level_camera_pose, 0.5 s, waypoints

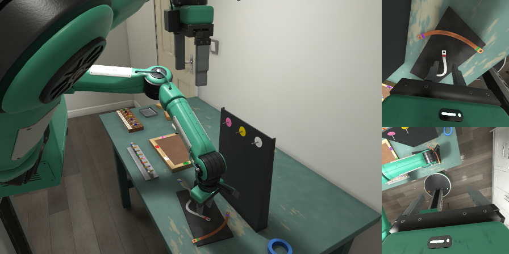R -2 141 519, 0 100 0, 35 0 -94, 110. L 47 662 674, -6 98 19, -71 9 -70, 35. Camera 730, 0 46 89, 100 0 0
R499535380500600500535500406110 L512666418494598519429509430035

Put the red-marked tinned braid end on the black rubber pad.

L507650416494598519429509430035
